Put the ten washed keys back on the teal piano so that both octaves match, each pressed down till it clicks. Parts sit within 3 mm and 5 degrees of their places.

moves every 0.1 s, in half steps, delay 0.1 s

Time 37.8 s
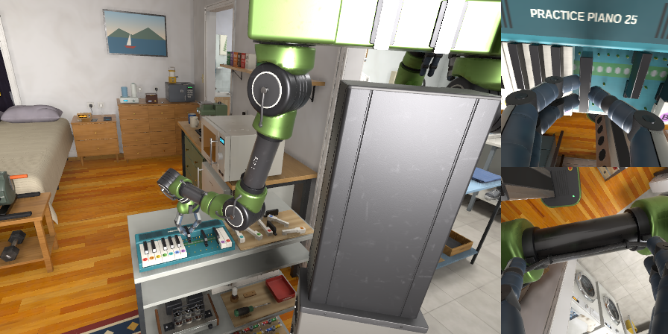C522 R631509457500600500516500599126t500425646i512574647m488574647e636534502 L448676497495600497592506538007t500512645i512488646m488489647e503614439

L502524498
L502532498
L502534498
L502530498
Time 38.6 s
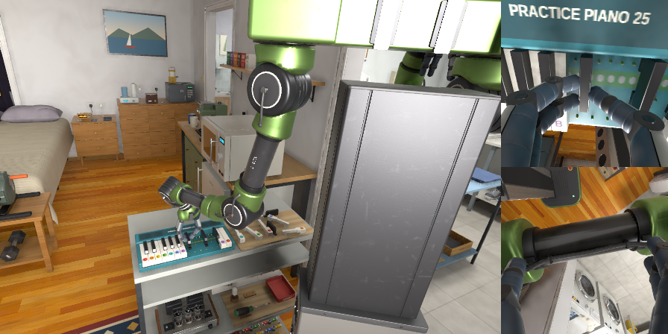C522 R631509458500600500516500599126t500425646i512574647m488574647e636534502 L448685497495600496592506538007t500512645i512488646m488489647e502614440

hold
hold
Lt500495498i500505498m500506497
Lt500499500i500501500m500501500
Lt500502500i500498500m500498500
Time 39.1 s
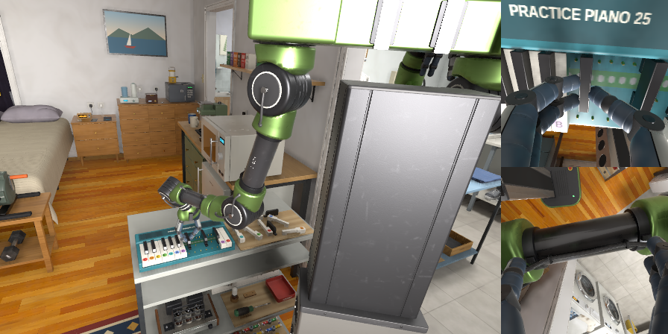C522 R631509458500600500516500599126t500425646i512574647m488574647e636534502 L448685497495600496592506538008t500513645i512488646m488489647e502614440

Lt500503500i500497500m500497500
Lt500503500i500496500m500497500
Li500497500
Lm500497500
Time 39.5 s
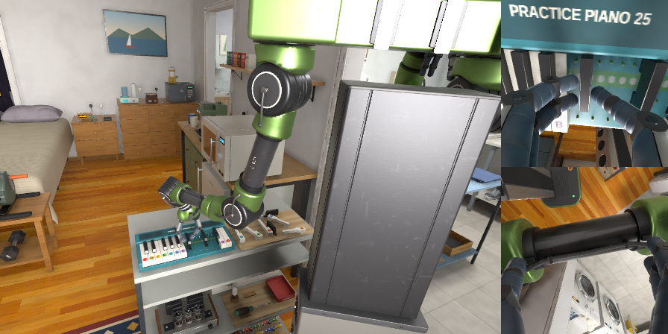C522 R631509458500600500516500599126t500425646i512574647m488574647e636534502 L448685497495600496592506538015t500516645i512484647m488485647e502614440

Lt500501500
L502492498500500498500t500501500
L500482500502498496500t500501500
L500474500506496494500t500496500i500505500m500505500
L498476500508494492500
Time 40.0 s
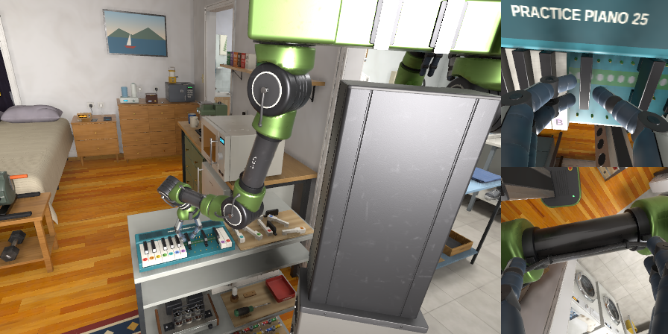C522 R631509458500600500516500599126t500425646i512574647m488574647e636534502 L448683498497600498592504539016t500517645i512484647m488484647e502614440

L500484500t500496500i500505500m500505500
L500494500t500499500i500501500m500501500
L500500500t500496499i500503499m500504499
Lt500498500i500502500m500502500
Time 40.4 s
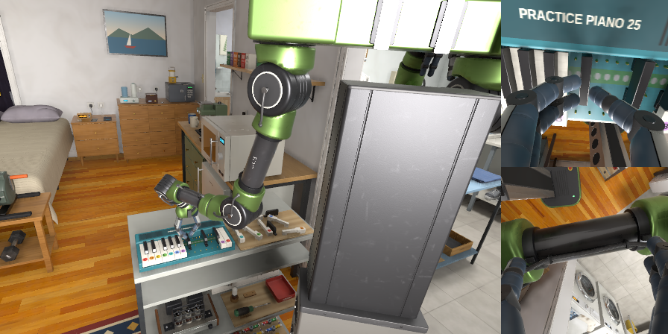C522 R631509457500600500516500599126t500425646i512574647m488574647e636534502 L448681498499600500592501540006t500512645i512489646m488489646e501614440

Lt500497499i500503499m500503499
Lt500500501i500501500m500500501
Lt500497499i500502499m500503499
Lt500501500i500499500m500499500
Lt500500501i500500501
L502502496502498498500t500501501
L502506496
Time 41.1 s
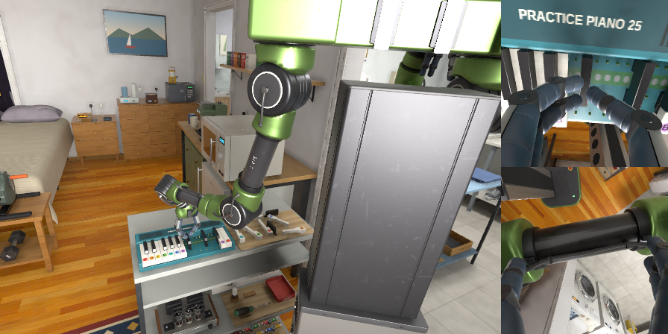C522 R631509457500600500516500599126t500425646i512574647m488574647e636534502 L448681498499600500592501540004t500511645i512490646m488490646e501614440

L502512496
L502514498
L502514498
L502516498
